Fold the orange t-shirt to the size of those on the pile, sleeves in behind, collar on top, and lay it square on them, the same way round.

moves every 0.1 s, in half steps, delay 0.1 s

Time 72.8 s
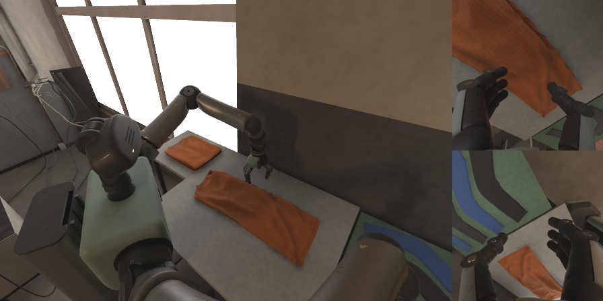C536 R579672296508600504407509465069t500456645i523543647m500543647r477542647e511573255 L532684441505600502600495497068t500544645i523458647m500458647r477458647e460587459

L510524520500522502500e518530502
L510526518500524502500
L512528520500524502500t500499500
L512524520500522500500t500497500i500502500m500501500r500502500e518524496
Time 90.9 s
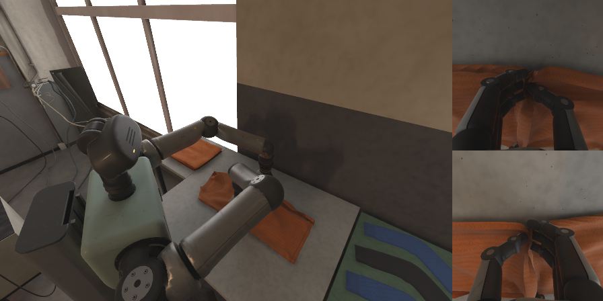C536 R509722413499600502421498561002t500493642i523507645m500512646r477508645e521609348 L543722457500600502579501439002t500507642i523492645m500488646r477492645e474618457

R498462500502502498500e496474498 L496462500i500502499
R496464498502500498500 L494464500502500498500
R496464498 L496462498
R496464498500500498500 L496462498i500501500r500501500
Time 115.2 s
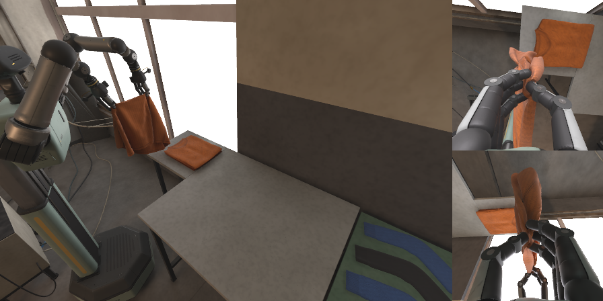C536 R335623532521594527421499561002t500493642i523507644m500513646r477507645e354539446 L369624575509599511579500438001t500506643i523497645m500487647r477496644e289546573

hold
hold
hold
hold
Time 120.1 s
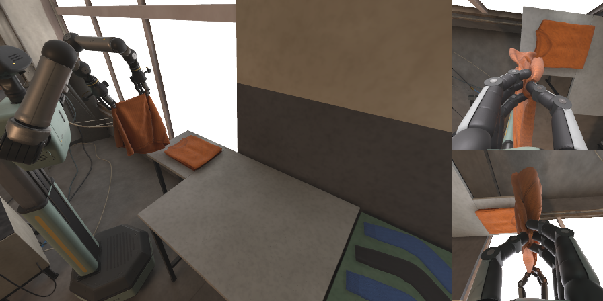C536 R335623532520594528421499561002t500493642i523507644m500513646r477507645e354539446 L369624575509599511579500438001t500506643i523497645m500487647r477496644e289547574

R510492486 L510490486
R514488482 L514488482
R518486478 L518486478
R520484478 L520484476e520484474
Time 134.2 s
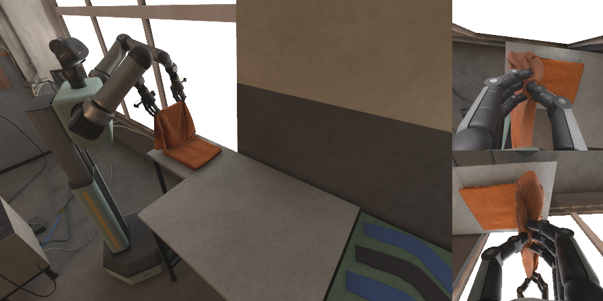C536 R385652559517596522421500561002t500493642i523507644m500513646r477507645e409553484 L419651602510599514579501439001t500506643i523497645m500487648r477496644e345557612

R530534472 L530534472e544518484
R530534472498500500500 L530534472
R530534472498500502500 L528534472
R528534476 L528534474500502498500
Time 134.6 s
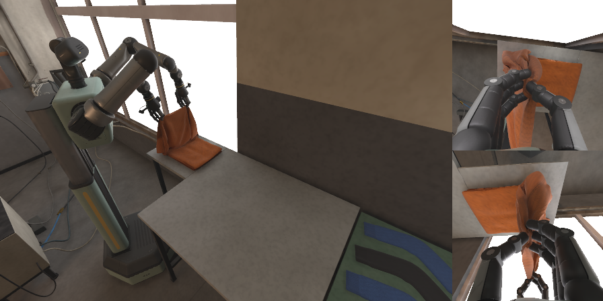C536 R392660553516596521421500561002t500493642i523507644m500513646r477507645e415557481 L426659597510598514579501439001t500506643i523497645m500487648r477496644e354561608

R528536476498500502500 L528536474
R528538476 L526538474e540536486
R528538474 L528538474e540544490
R528536474500500500500 L528538476e540540486
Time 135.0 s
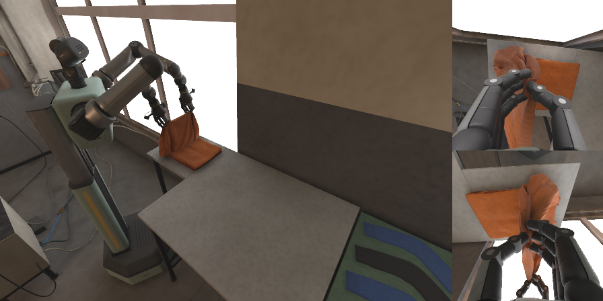C536 R399668549515597520421499561002t500493642i523507644m500513646r477507645e421562478 L432668592510598514579501438001t500506643i523497645m500487648r477496644e362568606

R528536474498500502500 L528536476
R528538474 L528536474
R528536476 L526536474
R528534476500500500500 L528536474
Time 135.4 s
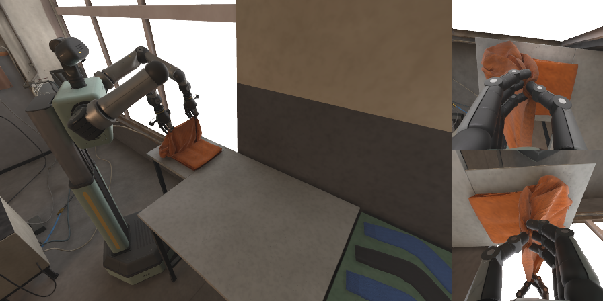C536 R405677544514597519421500561002t500493642i523507644m500513646r477507645e425567474 L439676587510598514579501438001t500506643i523497645m500487648r477496644e370574601

R528534476498500500500e516520484 L528534474500500498500
R528536474e514520486 L528534474498500496500
R528536474496500500500 L528534474
R528534476496500500500 L528534474498500494500
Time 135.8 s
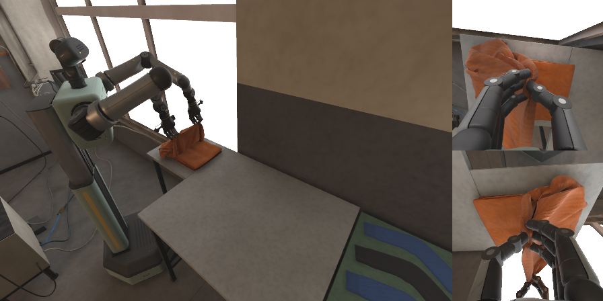C536 R412685538514597517421500561002t500493642i523507644m500513646r477507645e429571471 L445685582512598513579499438001t500506643i523497645m500487648r477496644e376580596

R530534476496500500500 L528536474498500494500
R530532476496500500500 L528534474498500494500
R530532474496502498500 L528532474
R528534474496502498500 L530532474498500494500
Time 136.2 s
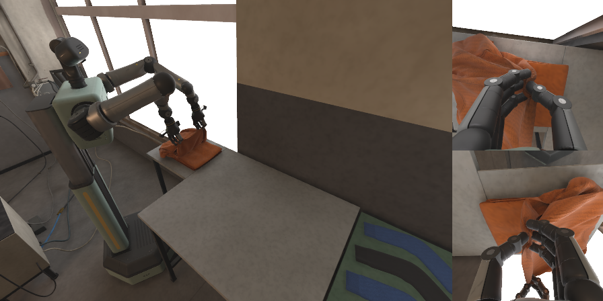C536 R419693533514598514421502562002t500493642i523507644m500513646r477507645e432576469 L452693577515598512579496438001t500506643i523497645m500487648r477496644e381587591

R528534474496500500500 L530534474498500494500
R530534476496500500500 L528534474498502494500
R530532478 L528532476498502494500
R528530478496500498500e516538480 L526530476498500494500
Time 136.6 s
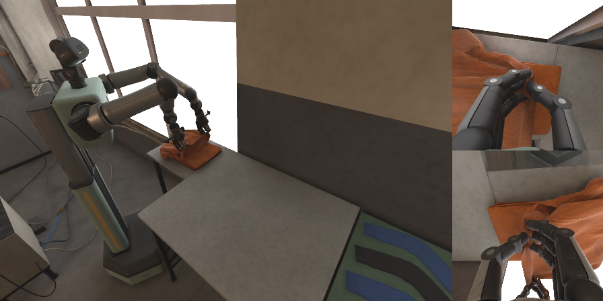C536 R426701528514598511422505562002t500493642i523507644m500513646r477507645e434581466 L459700571518598511578492438001t500506643i523497645m500487648r477496644e385594586

R526528476e514540482 L526530476
R524526480e512540482 L524526480500500496500
R522524482498500498500e512540480 L520522482498500496500
R518520484e508532486 L516518484498500496500
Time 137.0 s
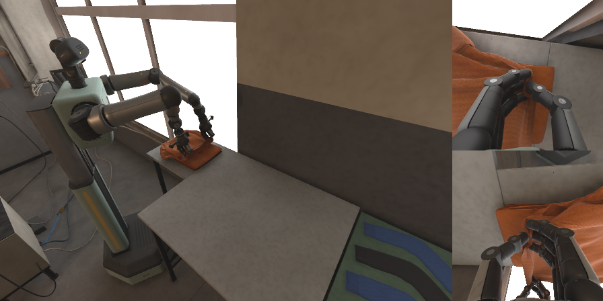C536 R432707523515598509422507562002t500493642i523507644m500513646r477507645e437590461 L465707567521597510578489438001t500505643i523497645m500487648r477496644e388600579

R514516486498500500500e504520494 L514516486
R512512490498500500500e502512498 L512514488500500496500r500501500
R510510492e502516498 L508510490
R506508492498500500500e504520492 L504506494i500501500
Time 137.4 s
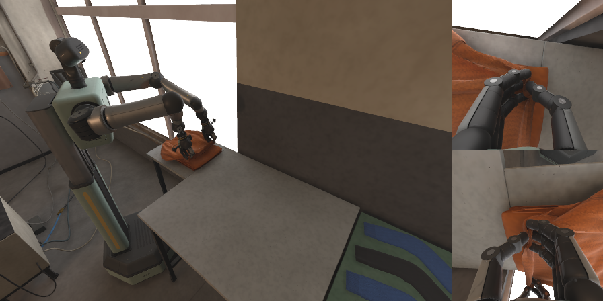C536 R436711521515599507422508562002t500493642i523507644m500513646r477507645e438593459 L469711564523597509578487438000t500505643i523497645m500487648r477496644e389604576

L502502496
hold
Lt500493497
hold
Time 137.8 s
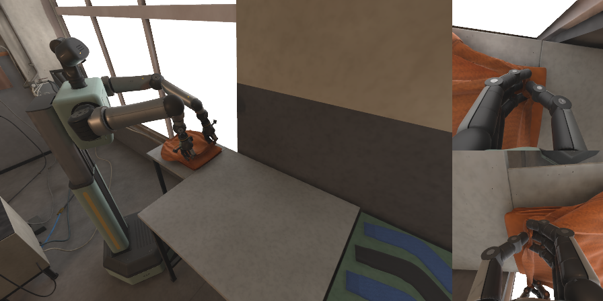C536 R436712520515599506422508562002t500493642i523507644m500513646r477507645e438594458 L470712563523597509578487438000t500505643i523497645m500487648r477496644e389605575

hold
L498498500498500500500
R498498502
L496498500m500511496
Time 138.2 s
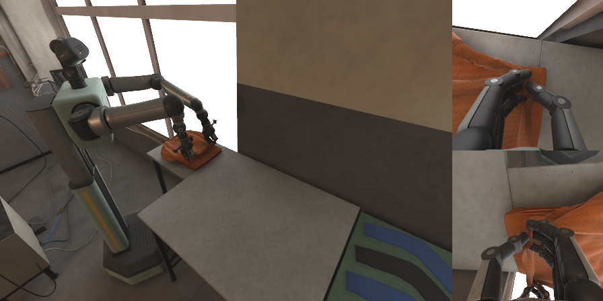C536 R436712520515599506422508561002t500493642i523507644m500513646r477507645e438594458 L470712563523597509578487438000t500505643i523497645m500487648r477496644e389605575

R498498502
hold
hold
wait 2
R502502496 L500500498
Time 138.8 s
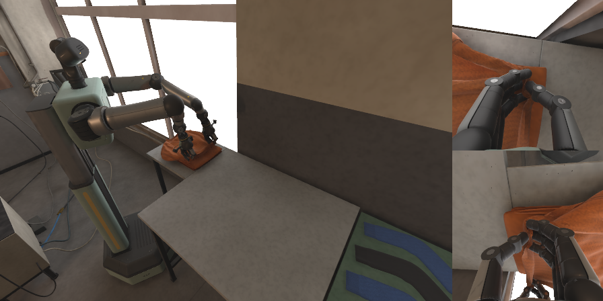C536 R436712520515599506422508561002t500493642i523507644m500513646r477507645e438594459 L470712563523597509578487438000t500505643i523497645m500487648r477496644e389605575

R504504494 L504504494
R508508492 L508508492500500498500
R512510490 L510510490
R512510488 L512510488498502496500
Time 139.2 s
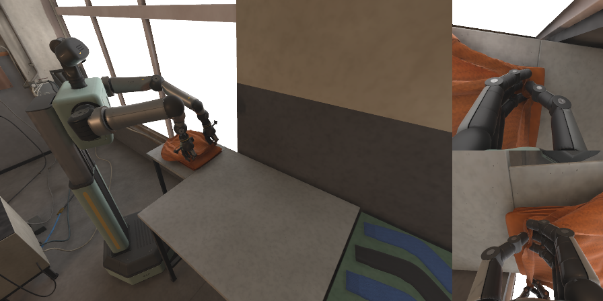C536 R438713519515599506422508561002t500493642i523507644m500513646r477507645e439595457 L472713562524597509577486438000t500505643i523497645m500487648r477496644e390607572

R512510488e504518486 L510510488
R512510490e504524482 L510510490498500498500
R512510490e504526484 L510508490
R508508490 L508508492500500498500e502528476
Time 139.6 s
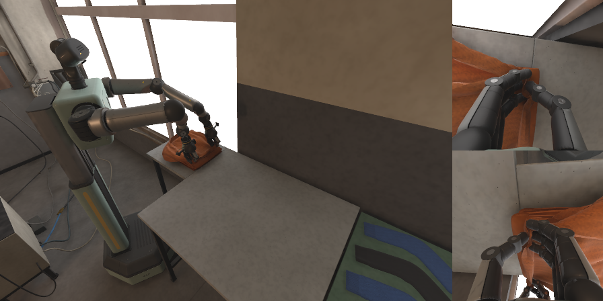C536 R441716516515599506422508562002t500493642i523507644m500513646r477507645e440599453 L475716559525597507577484438000t500505643i523497645m500487648r477496644e391611568

R506506494 L506504494
L498506496
hold
hold
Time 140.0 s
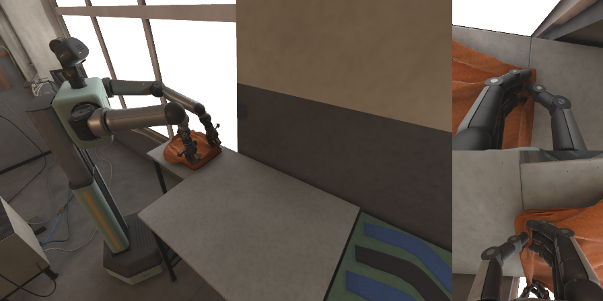C536 R442717516515599506422508561002t500493642i523507644m500513646r477507645e440600453 L476717559526596507577484438000t500505643i523497645m500487648r477496644e391613567

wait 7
Ri500499500 Lr500501500
Rt500502499i500500501m500495498r500501500 Lt500496498i500499501m500509497r500499501
Rt500497501i500504501m500498499r500504501 Lt500503500i500493501m500504498r500495501
Rt500492503i500507502m500501500r500507502 Lt500510502i500489502m500499499r500490502
Rt500491502i500507501m500502500r500507502 Lt500511501i500489501m500498498r500490501
Rt500492502i500505501m500503500r500507502 Lt500510501m500497499r500493501
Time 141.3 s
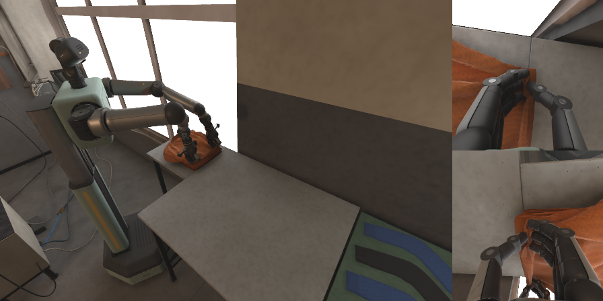C536 R442717516515599506422508562007t500489644i523511646m500513646r477511645e440600453 L476717559526596507577484438005t500510644i523490646m500487647r477490646e391613567

Rt500496501m500502500r500505501 Lt500505500
Rr500504501
R498498500t500499500i500502500r500504501 Lt500501500i500498500r500497500
Rt500497500i500504500m500503500r500505500 Lt500503500i500497500m500497500r500494500
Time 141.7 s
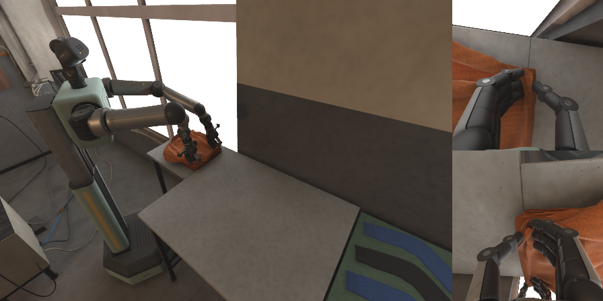C536 R442717516515599506422508562014t500483645i523515646m500515646r477517647e440600453 L476717558526596507577484438014t500517645i523485646m500484646r477486646e391613567

Rr500505500 Lr500494501
Rm500502500 Lm500498500r500494501
Rr500500501 Li500498500
Rt500496500i500503500m500503500r500501500 Lt500504500i500496500m500497500r500492501
hold
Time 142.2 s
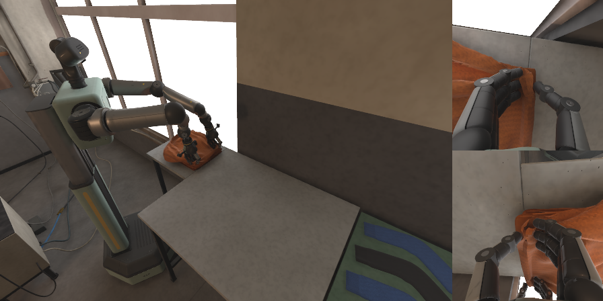C536 R443717516515599506422508562019t500481645i523518646m500518646r477520647e440600453 L476717558526596507577484438020t500519645i523483646m500482646r477482646e391613567

Lr500493501
Rt500499500r500500499 Lr500494501
Rt500497500i500503500m500503500r500502500 Lt500503500i500497500m500497500r500492501
Lt500502500
Rt500498500 Lm500498500
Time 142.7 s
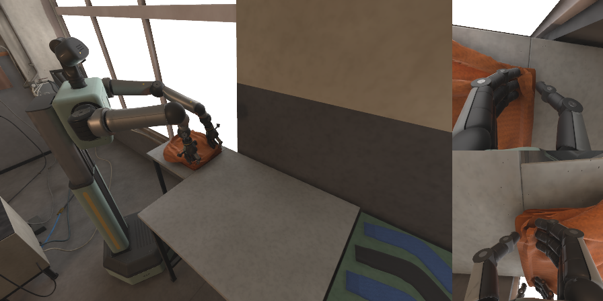C536 R443717516515599506422508562029t500476645i523523646m500522646r477522646e440600453 L476717558526596507577484438029t500524645i523478646m500477646r477476646e391613567

Lt500502500r500493501
R498494500t500499500m500501500r500502500 L496494502m500499500
R498488498 L494488500i500498501m500498500r500493502
R498482498t500498500i500502500m500502500r500502500 L494480500t500502500m500498500
R498476498t500499500i500501500m500501500r500501500 L496472498i500498500m500498500r500501500
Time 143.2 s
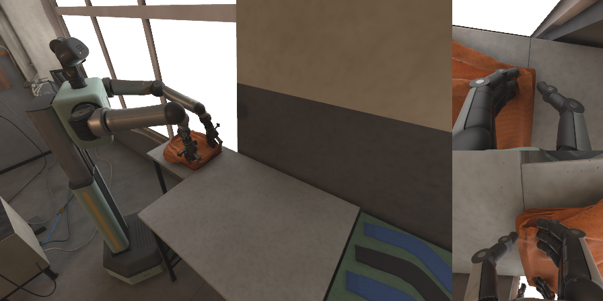C536 R443716515515599506422508561030t500475645i523523646m500523646r477523647e440599452 L476716558526596507577484438032t500526645i523477646m500476646r477470647e391611568

R498468498t500497500i500503500m500503500r500503500 L496462498t500503500i500497500m500497500
R498462496t500499500i500501500m500501500r500501500 L494456498t500501500i500498500m500499500r500504499
R496458496t500496500i500504500m500504500r500504500 L492452500t500504500i500495500m500496500r500500499
R494456496t500499500i500501500m500501500r500501500 L490452500500500504500t500501500i500499500m500499500r500501500
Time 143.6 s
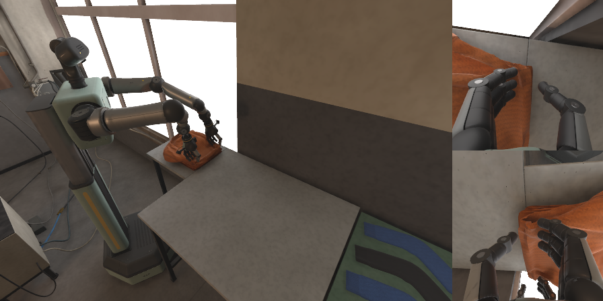C536 R443709515515599506422508562034t500473645i523525646m500525646r477525647e440594449 L476708558526596507577484438036t500528645i523474647m500474647r477472647e390605571

R492454498t500496500i500504500m500504500r500504500 L486448502500500506500t500504500i500496500m500496500r500497500
R486454502t500499500i500501500m500501500r500501500 L480450504500500506500t500501500i500499500m500499500r500499500
R480454504500500502500t500496500i500504500m500504500r500504500 L474450512500500506500t500504500i500496500m500496500r500496500
R476456506502500502500t500499500i500501500m500501500r500501500e494472500 L468452516500500506500t500501500i500499500m500499500r500499500
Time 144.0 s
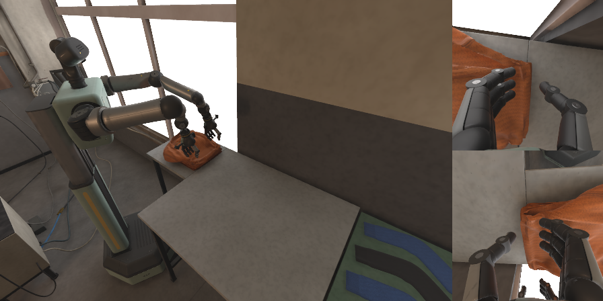C536 R441699514515599506421508561040t500470645i523528647m500528646r477528647e439588447 L473697559523597507577487438041t500530645i523471647m500471647r477471647e389597574

R472458508t500496500i500503500m500504500r500503500 L464454518500500506500t500504500i500497500m500496500r500497500
R468458510t500499500i500501500m500501500r500501500 L460454518500500506500t500501500i500499500m500499500r500499500
R466458510t500496500i500503500m500504500r500504500 L460456520502500506500t500504500i500496500m500496500r500496500
R466460510500500502500t500499500i500501500m500501500r500501500 L458456522502498508500t500501500i500499500m500499500r500499500
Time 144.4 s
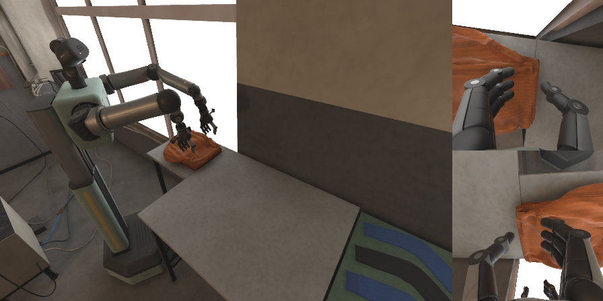C536 R435690516514599508422507562045t500468645i523531647m500531646r477531647e438582448 L465687562519598507578490438046t500533645i523469647m500468647r477469647e385589582

R466460512t500496500i500504500m500503500r500503500 L458458522500498508500t500504500i500496500m500497500r500496500
R464462512t500499500i500501500m500500501r500501500 L460460520500500506500t500501500i500499500m500499500r500499500
R466462512502500502500t500496500i500504500m500503500r500504500 L460460518500500506500t500504500i500496500m500496500r500496500
R466462510t500499500i500501500m500501500r500501500 L460458518500500506500t500501500i500499500m500499500r500499500
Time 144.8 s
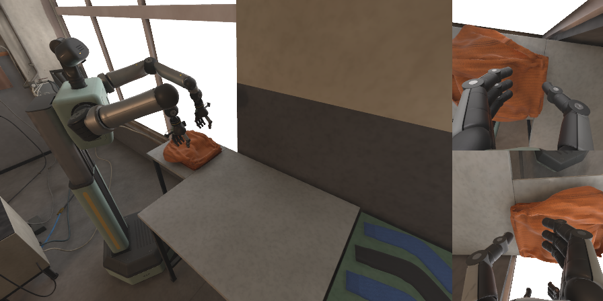C536 R428681519513599508421505562050t500466645i523533647m500533647r477533647e436578449 L457678567514599508579494438051t500535645i523466647m500466647r477466647e381582588

R466464508t500496500i500504500m500504500r500503500 L460460518500500506500t500504500i500497500m500496500r500497500
R466466510502500500500t500499500i500501500m500501500r500501500 L462460516500500504500t500501500i500499500m500499500r500499500
R466466512t500496500i500503500m500504500r500504500 L462462518500500504500t500504500i500496500m500496500r500496500
R464466510502500502500t500499500i500501500m500501500r500501500e492478508 L460462520500500504500t500501500i500499500m500499500r500499500
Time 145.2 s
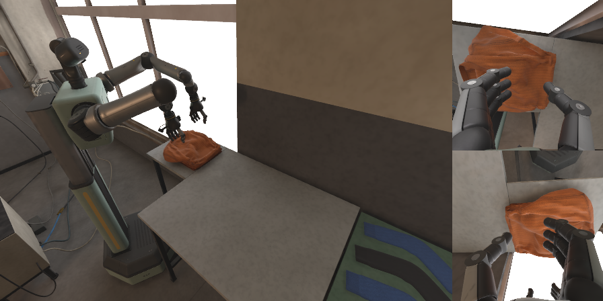C536 R421674521513599510421504562054t500463645i523536647m500535647r477535647e435573451 L449670570511599508579496438056t500537645i523464647m500463647r477464647e375576594

R462468510504500502500t500496500i500503500m500504500r500504500e490478508 L458464520500500504500t500504500i500497500m500497500r500497500e476468518
R462468512t500499500i500501500m500501500r500501500 L458466518500500504500t500501500i500499500m500499500r500499500e472460512
R464470510502498502500t500496500i500504500m500503500r500504500 L460468518500500504500t500504500i500496500m500497500r500496500e474466512
R468474510502498502500t500499500i500501500m500500499r500501500 L462470516500500504500t500501500i500499500m500499500r500499500
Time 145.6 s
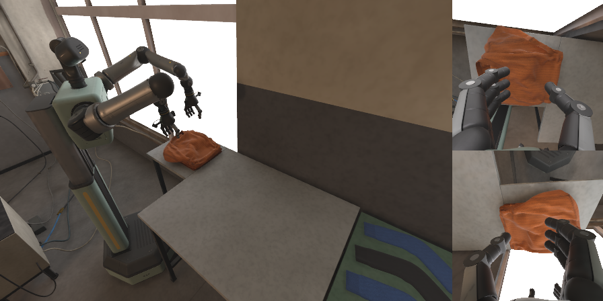C536 R413667524512599512421502562059t500461645i523537646m500538647r477538647e432568453 L440662575508599508579498438060t500540645i523462647m500461647r477462647e368568598

R472480510502500500500t500496500i500504500m500504500r500503500 L468476514500500504500t500504500i500497500m500497500r500497500
R476484508502500500500t500499500i500501500m500501500r500501500 L474482512t500501500i500499500m500499500r500499500
R480486506t500496500i500504500m500504500r500503500 L480484508498500502500t500504500i500496500m500496500r500496500
R484488502t500493500i500506500m500506500r500506500 L482488504t500507500i500494500m500494500r500494500
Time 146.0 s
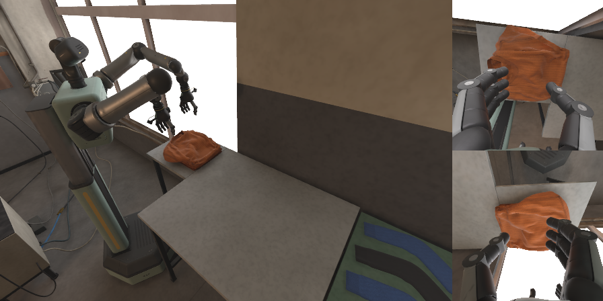C536 R407663526511598514421500561064t500459645i523540647m500540647r477540647e431566455 L434658578506600508579500438065t500542645i523459647m500459647r477459647e364565602

R490492500t500490500i500509500m500509500r500509500 L488492502500500502500t500510500i500491500m500491500r500491500
Rt500488500i500511500m500511500r500511500 Lt500512500i500489500m500489500r500489500
Rt500488500i500512500m500512500r500512500 Lt500512500i500488500m500488500r500488500
Rt500490500i500510500m500510500r500510500 Lt500510500
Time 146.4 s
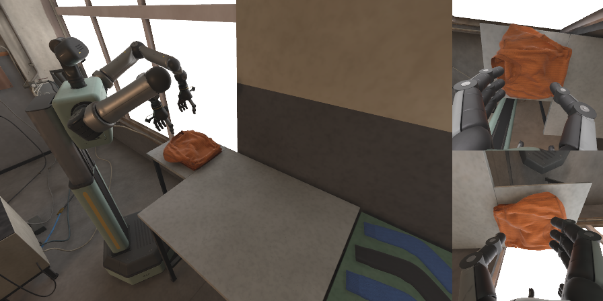C536 R406661527511598514421500561084t500449645i523550647m500550647r477550647e431566456 L432656578505600507579500438085t500552645i523449647m500449647r477449647e363565602

Ri500506500m500506500 Lt500506500
hold
hold
L496498500
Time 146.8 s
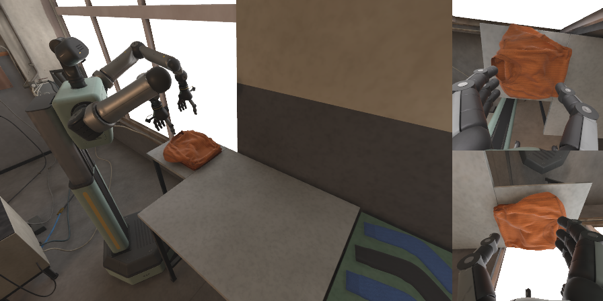C536 R406662527511598514421500561098t500442645i523558647m500558647r477558647e431566456 L432657578505600507579500438098t500559645i523443647m500443647r477443647e363565602

hold
hold
R496504502i500499500m500499500r500499500 L498504502
R492510506t500502500 L496510506t500498500i500501500m500501500r500501500
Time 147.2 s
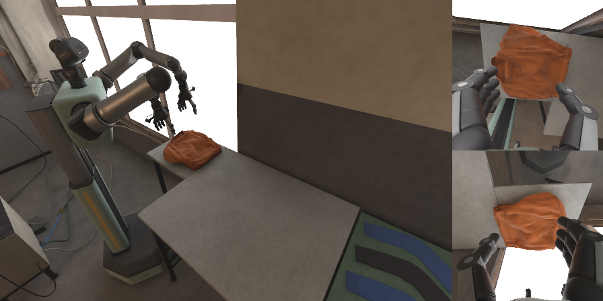C536 R406662527511598514421500561099t500441645i523558647m500558647r477558647e431566456 L432657579505600507579500438099t500559645i523443647m500443647r477443647e363565603

R488516510500500502500t500503500r500500499 L494518512t500496500
R486518512498500502500t500507500i500498500m500498500r500498500 L492524516t500493500i500502500m500503500r500502500
R482524516496500502500t500502500m500497500r500498500 L490532522498498502500t500497500i500502500r500502500
R478530520496500502500t500502500i500495500m500495500r500495500 L488536524t500498500i500505500m500505500r500504500
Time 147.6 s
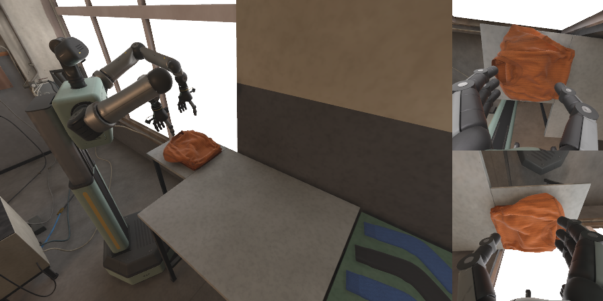C536 R404666529509599513421500561094t500445645i523556647m500556647r477557647e431569462 L431661582505600507579500439093t500555645i523444647m500444647r477444647e362568605

R478534522498500502500t500501500m500495500r500495500 L488538526498500500500t500499500m500505500r500504500
R478534520498498502500t500502500i500495500m500495500r500495500 L486538526498500500500t500498500i500505500m500505500r500504500
R478534518496498502500i500495500m500495500r500495500 L488538524i500505500m500504500r500504500
R478532518496500504500t500502500i500495500m500495500r500495500 L490538524498500502500t500497500i500505500m500505500r500505500
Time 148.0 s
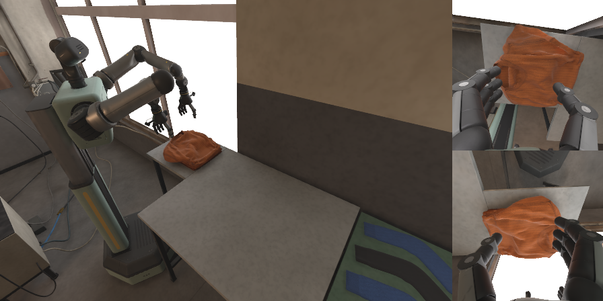C536 R399673534508599510421500561087t500446645i523552647m500551647r477551647e430574471 L429670588504600505579500439086t500554645i523449647m500450647r477448647e361573610

R478532520t500503500i500495500m500495500r500495500 L488540526i500505500r500505500
R480532520498500502500t500505500i500495500m500495500r500495500 L488538524498498500500t500497500i500505500m500505500r500505500
R478532520496498502500i500495500m500496500r500495500e488518538 L488538524498498500500t500496500i500505500m500504500r500505500
R478532520496498502500t500505500i500495500m500496500r500495500 L488536526t500495500i500505500m500505500r500505500
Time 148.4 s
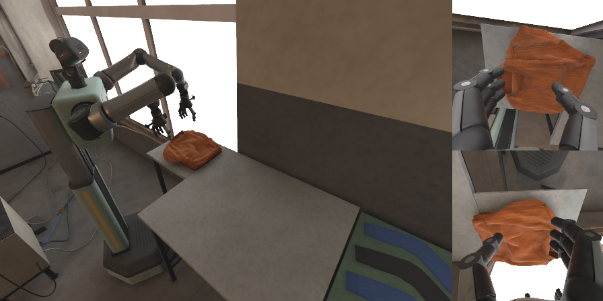C536 R395681539505600507421500561078t500449645i523546647m500545647r477545646e428578480 L426679593503600503580500440079t500551645i523455647m500455647r477453647e359578613

R478532520496500504500i500495500m500496500r500496500 L488536524498500502500i500504500m500504500r500505500
R478534518t500505500i500495500m500495500r500495500 L490538524t500495500i500505500m500505500r500505500e500516506
R480534518498500502500i500496500m500495500r500496500 L490540524i500504500m500504500r500505500e502522506
R480532518498498502500t500505500i500495500m500495500r500495500 L490538522498498500500t500495500i500505500m500505500r500505500e500532510
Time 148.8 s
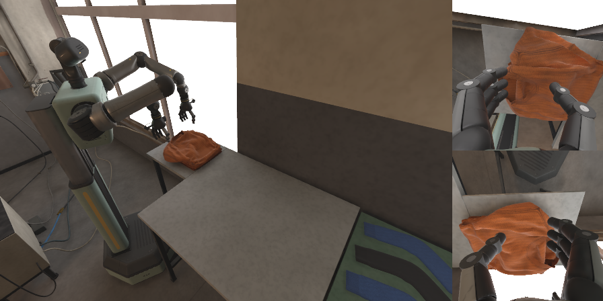C536 R390688543503600504420500560069t500453645i523540647m500540647r477540646e425584487 L424688600502600502580500440069t500547645i523460647m500460647r477459647e358582615

R478532520498498504500t500504500i500496500m500496500r500496500 L488536524498498502500t500496500i500504500m500504500r500505500e496532512
R478532520496500504500t500504500i500495500m500496500r500495500 L488536524t500495500i500505500m500505500r500505500
R482526516t500505500m500497500 L492530520500500500500t500495500
R486522512t500505500i500497500m500497500r500497500 L492526516t500495500i500503500m500503500r500503500e500526506
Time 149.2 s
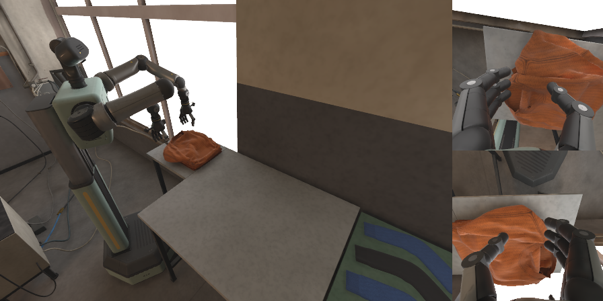C536 R385696548501600501420500560060t500458645i523535647m500536647r477535647e421590494 L422696605500600501580500440060t500542645i523465647m500465647r477465647e357588618

R488516506500500500500t500505500 L494518510500500500500t500495500e498522506
R490510504498500502500t500505500 L494512506t500495500
R496504502t500502500i500498500m500499500r500499500 L496504502500500500500t500497500i500502500m500502500r500502500
Rt500505499i500497500m500496500r500497500 Lt500494499i500504499m500504499r500504499
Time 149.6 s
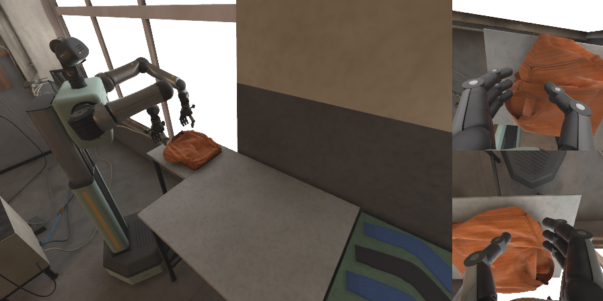C536 R383699550500600500420500560053t500463645i523533647m500534647r477533647e420592496 L421700608500600501580500440053t500537645i523467647m500466647r477467647e356591619

Rt500501500i500499500m500499500r500499500 Lt500499500i500501500m500501500r500501500
R498498496t500502500i500501500 Lt500499500i500499500m500499500r500499500
Rm500501500r500501500
Rm500501500
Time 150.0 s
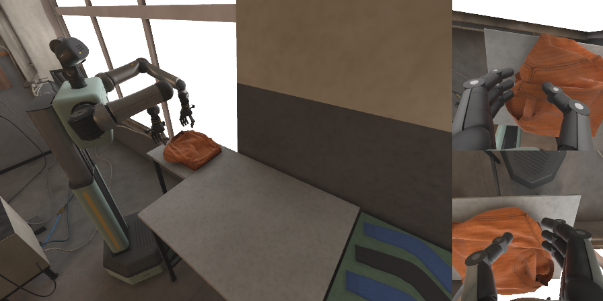C536 R383699550500600500420500560049t500465645i523532647m500532647r477532647e420592496 L421700608500600501580500440049t500534645i523468647m500468646r477468647e356591619

L500498496
R500498496
hold
hold
